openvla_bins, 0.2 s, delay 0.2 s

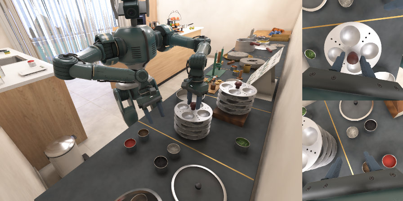R 26 83 706, 36 92 15, -76 38 -52, 64. L 206 19 721, 7 86 51, -51 -41 75, 44. Base. Camera 1350, -7 -85 -52

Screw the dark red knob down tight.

128 128 128 128 128 128 148 128 128 128 122 56 84 103 128 128 128
